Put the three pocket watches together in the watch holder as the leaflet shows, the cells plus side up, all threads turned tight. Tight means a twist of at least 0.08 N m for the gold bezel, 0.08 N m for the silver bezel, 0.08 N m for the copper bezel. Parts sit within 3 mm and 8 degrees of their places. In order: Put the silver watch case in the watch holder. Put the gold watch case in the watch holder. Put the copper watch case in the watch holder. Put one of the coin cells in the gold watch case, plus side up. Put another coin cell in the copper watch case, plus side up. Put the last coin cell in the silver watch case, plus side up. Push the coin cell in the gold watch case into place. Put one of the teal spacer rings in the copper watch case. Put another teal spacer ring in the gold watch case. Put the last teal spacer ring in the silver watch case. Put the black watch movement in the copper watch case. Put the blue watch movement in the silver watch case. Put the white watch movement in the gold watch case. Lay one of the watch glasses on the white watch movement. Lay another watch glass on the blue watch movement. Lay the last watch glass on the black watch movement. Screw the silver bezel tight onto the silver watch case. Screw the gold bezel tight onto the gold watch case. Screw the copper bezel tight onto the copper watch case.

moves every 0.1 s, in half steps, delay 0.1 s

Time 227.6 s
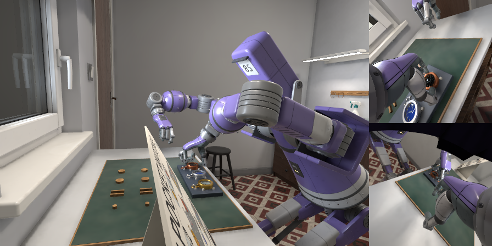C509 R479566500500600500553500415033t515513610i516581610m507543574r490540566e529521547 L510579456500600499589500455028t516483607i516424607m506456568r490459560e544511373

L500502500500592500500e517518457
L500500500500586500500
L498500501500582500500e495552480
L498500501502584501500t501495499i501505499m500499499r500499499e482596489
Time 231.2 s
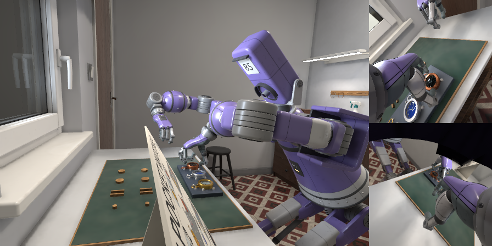C509 R479566500500600500553500415033t515513610i516581610m507543574r490540566e529522547 L510577456500600500598500478032t515486609i516421609m506456574r490460566e541520375

L500512500t501495498i501504499
hold
Li501504499
Lt500499499i500501499
Lt500496499i500503498m500500498r500500498
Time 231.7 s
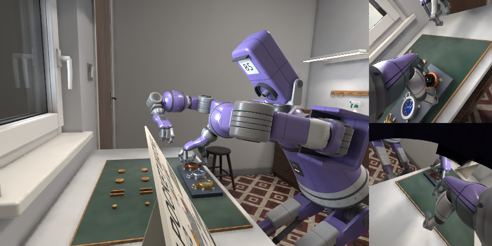C509 R479566500500600500553500415033t515513610i516581610m507543574r490540566e529522547 L510579456500600500598500482028t516483607i516424608m506456574r490460566e540521377

Li500503499m500500497r500500497
Lt500495499i500504499m500500497r500500497
L498500499500502500500m500500497r500500497
L498500499500518500500t501494499i501506499m500500497r500500497
L500502500500540500500t501493498m500500497
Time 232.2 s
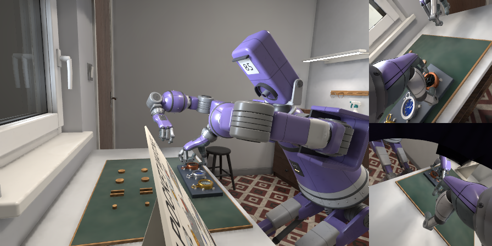C509 R479566500500600500553500415033t515513610i516581610m507543574r490540566e529522547 L510579456500600500598500481028t516483607i516424607m506456570r490460562e540521376

L500502500501568498500m500500497r500499497e522506454
Re502494499 L500502500501590498500
L500502500500596500500t500493498i501507498m500500497r500499497e523506457
L499502502500594500500
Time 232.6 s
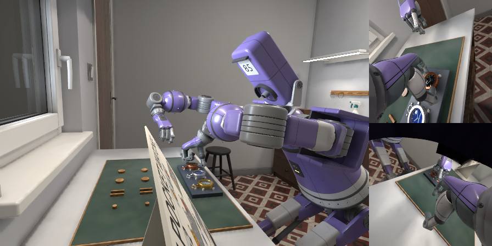C509 R479566500500600500553500415033t515513610i516581610m507543574r490540566e529522547 L510579456500600500576500435027t517482607i516424607m506456566r490459558e543522368

L499502502501586498500
L499502502501588498500m500499498r500499499e493532502
L499502502502590499500
L499502502500594500500e475544535
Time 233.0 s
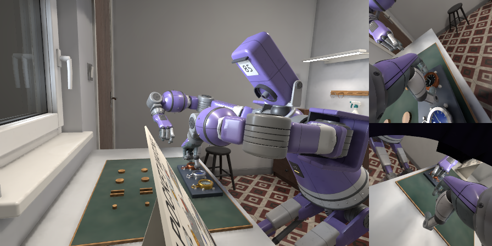C509 R479566500500600500553500415033t515513610i516581610m507543574r490540566e529521547 L510579456500600499515499401028t517483607i516424607m506455563r490458556e544529366

L499502502500602500500
L499502502500610500500
L499502502501614498500e460524595
L501502502499600498500
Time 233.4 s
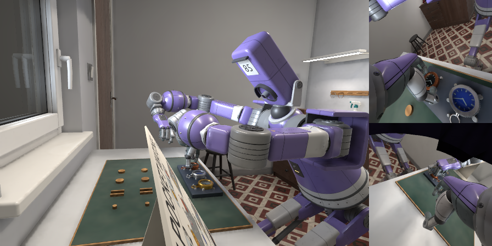C509 R479566500500600500553500415033t515513610i516581610m507543574r490540566e529521547 L509579456499600500444500417028t518482607i516424607m506455563r490457556e537536380

L502500501499578498500t496494498r500499500
L504502501499550498500
L504502501498522499500
hold
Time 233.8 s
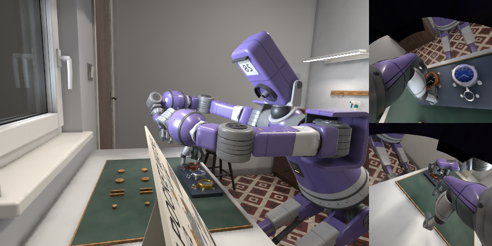C509 R479566500500600500553500415033t515513610i516581610m507543574r490540566e529521547 L509579456500600501418500443028t519482607i516424607m506455563r490457556e534537390

hold
L501500502t497495499i501505499
Lt499499500i500502500
L501496502t500501500i500499500
Li500498500
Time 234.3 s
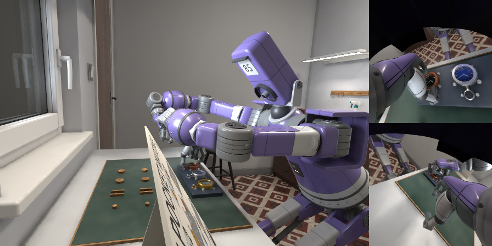C509 R479566500500600500553500415033t515513610i516581610m507543574r490540566e529521547 L510579456500600500417500444028t519483607i516424607m506455563r490457556e533536391

L500496500t499502500i499497501
Lt499503502i499497503
Lm500501502r500501502
Lt498502502m500501506r500502505
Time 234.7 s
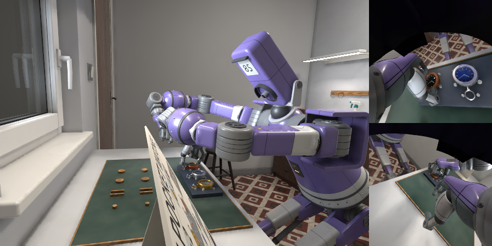C509 R479566500500600500553500415033t515513610i516581610m507543574r490540566e529521547 L510578456500600500417500444032t519485608i516421609m506455563r490457556e533536391

L501496498t498501501r500503507
L504478487t498500500m500500506r500502506e504484485
L506460471500496500500t498500500m500500506r500501505e506474471
L510458443500486500500e519476435
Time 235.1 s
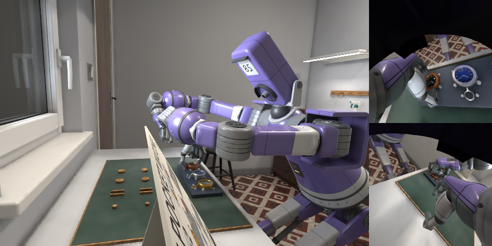C509 R479566500500600500553500415033t515513610i516581610m507543574r490540566e529521547 L510577455500600500417500444034t517487610i515420610m506456569r490460563e534535390

L516466417500474500500e532486405
L520474402500466500500e547492387
L521480398501464498500e557496390
L521486400501462498500e563500398
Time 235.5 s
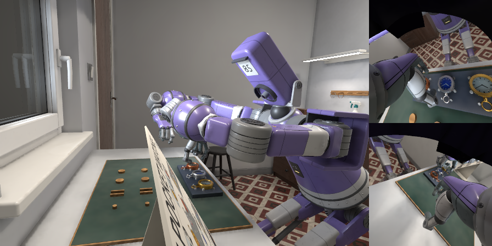C509 R479566500500600500553500415033t515513610i516581610m507543574r490540566e529521547 L513569440499600500427499432033t515487610i515420610m506456574r490460566e540531372

L519490397501460498500e573500400
L521492400500462500500
L519494397500462500500
L521496400500462500500m500500501
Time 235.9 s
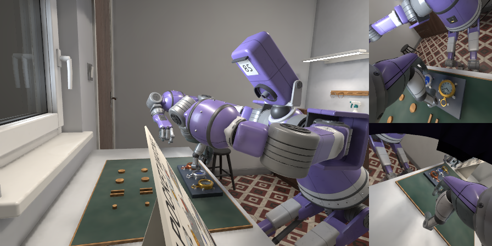C509 R479566500500600500553500415033t515513610i516581610m507543574r490540566e529521547 L517567419500600500449500414033t515487610i515420610m506456574r490460566e554531352

L521498400499464498500e585502437
L522496396499462498500e590500443
L521498400500462500500e589498453
L519500406500462500500
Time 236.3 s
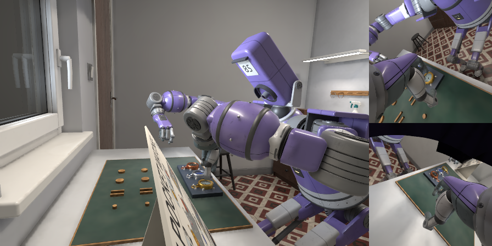C509 R479566500500600500553500415033t515513610i516581610m507543574r490540566e529522547 L522566398500600500473500404033t515487610i515420610m506456575r490460566e572532338

L517500411500464500500
L513504433498472499500
L508502450498478499500
L505502476
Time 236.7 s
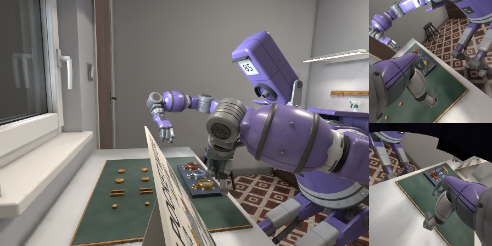C509 R479566500500600500553500415033t515513610i516581610m507543574r490540566e529521547 L525566379500600500500500400033t515487610i515420610m506456575r490460566e590533331

hold
L500500500500500500500
hold
hold
